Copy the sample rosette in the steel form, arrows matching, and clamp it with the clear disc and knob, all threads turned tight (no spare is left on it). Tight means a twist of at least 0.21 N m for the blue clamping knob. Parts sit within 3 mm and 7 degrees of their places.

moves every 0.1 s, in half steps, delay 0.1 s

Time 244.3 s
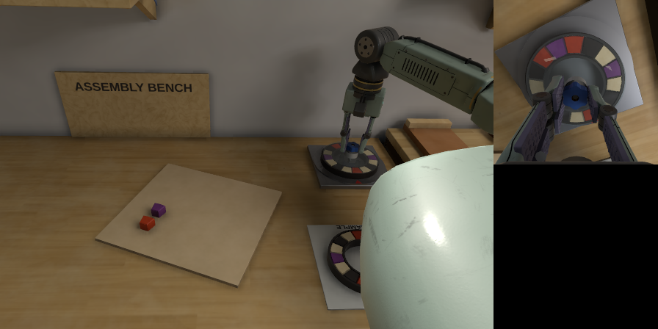C535 R571618444500600501582500442029e613567364

R502500499498626501500e500500500
R502500499498624501500
R502500499500600500500
R500500500500476500500e500500500
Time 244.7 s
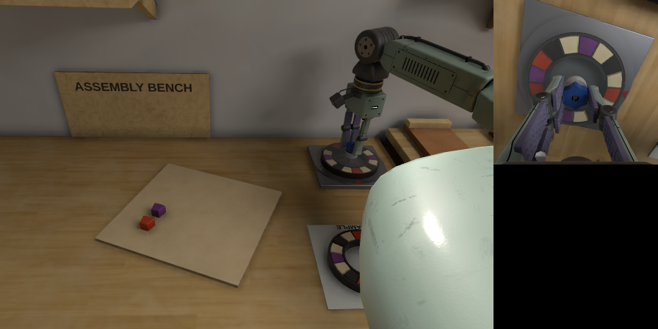C535 R571618444499600500519500402029e613567364

hold
hold
hold
hold
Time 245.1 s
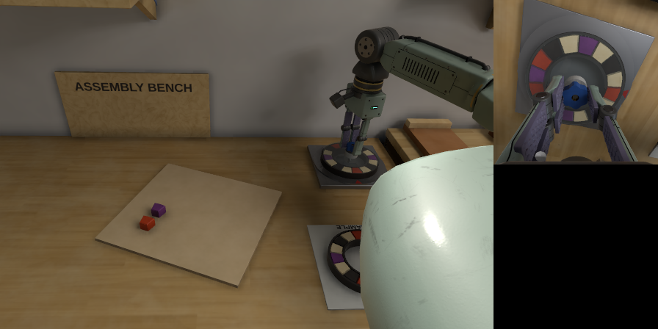C535 R571618444499600500529501404029e613567364

R502500499500506500500
R502500499500514500500
R503500501500520500500
R501498502500522500500
R501498502500524500500
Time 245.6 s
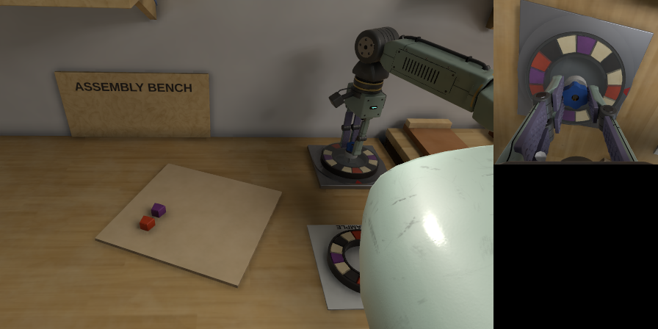C535 R571618444499600500523501403029e613566364

R502498499500522500500
R503498501500514500500
hold
hold
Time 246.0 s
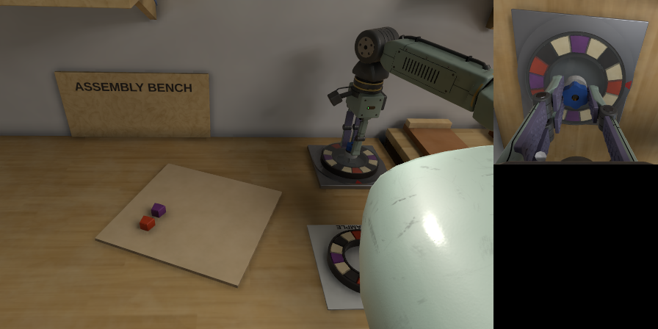C535 R571618444499600500511501401029e613566364

R503498501500504500540
R503498501500504500540
R500498500500502500540
R497500499500500500540
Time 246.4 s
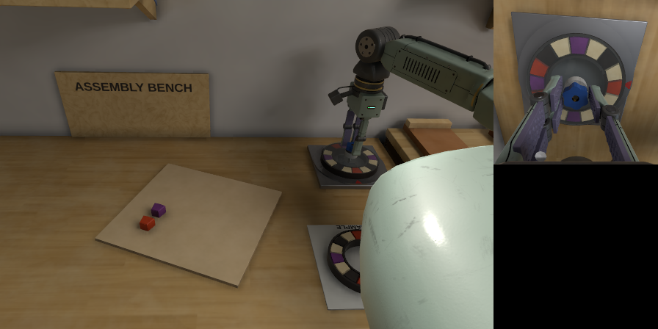C535 R571618444499600500509501400036e613566364

R497500499500500500536
R500500500
hold
hold
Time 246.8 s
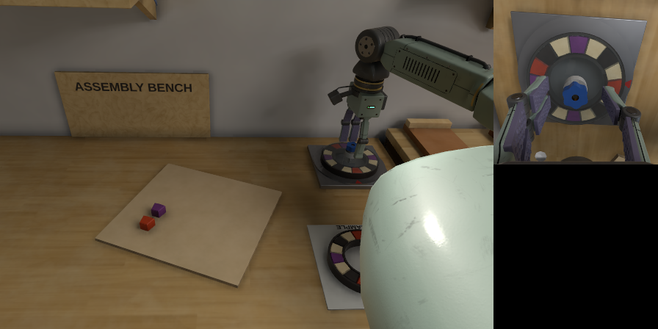C535 R571618444499600500509501400070e613566364

hold
hold
R500498500
R500488500
R500470500
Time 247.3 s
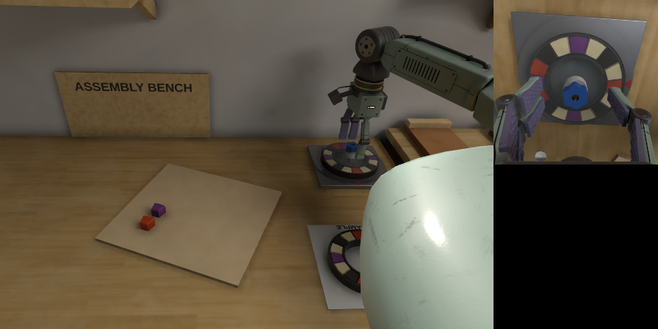C535 R571618444499600500509501400080e613566364

R499440498e483470497
R499418489499500498500e482462491
R500410460e507472478
R501418428
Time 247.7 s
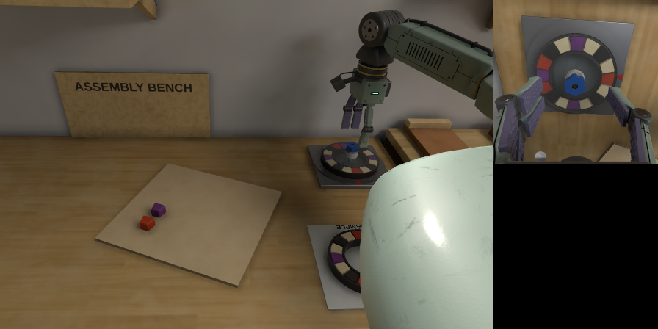C535 R571607443499600500509500400080e611561363

R506436410
R506452410e545482448
R503472431e537504468
R501484459e521508485
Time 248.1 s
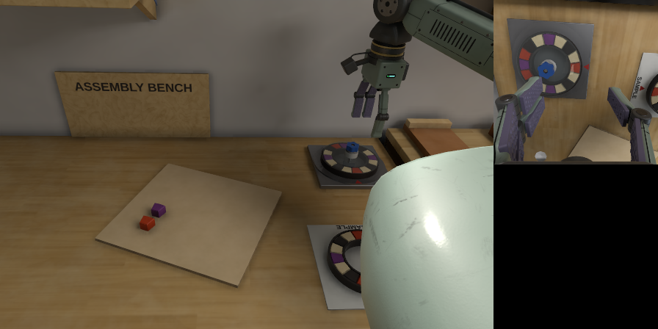C535 R571593427500600501509501400080e619556353

R501494479e509504495
hold
hold
hold
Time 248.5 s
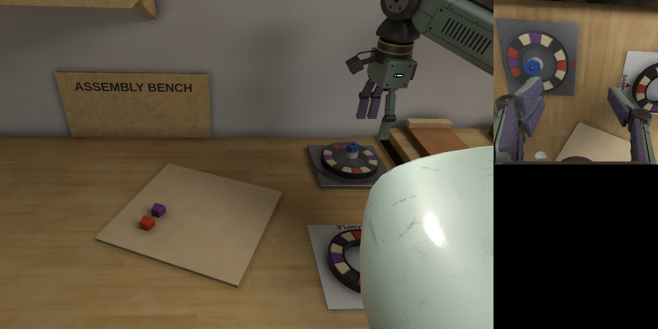C535 R571591421500600500509500400080e622557351

hold
hold
hold
hold
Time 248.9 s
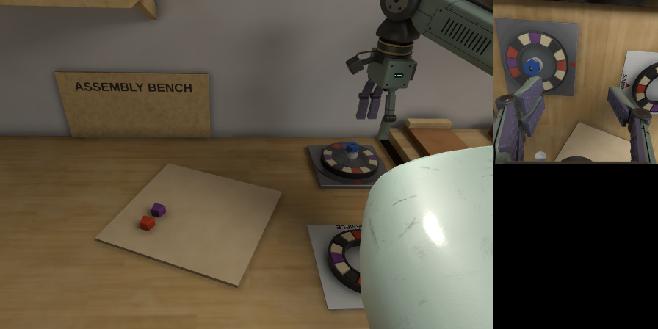C535 R571591421500600500509500400080e621557351

hold
hold
hold
hold
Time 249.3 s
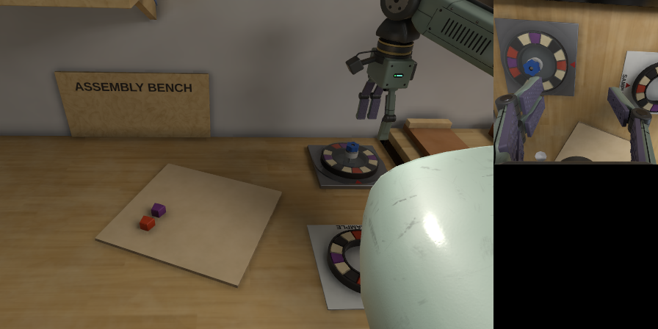C535 R571591421500600500509500400080e621557351

done
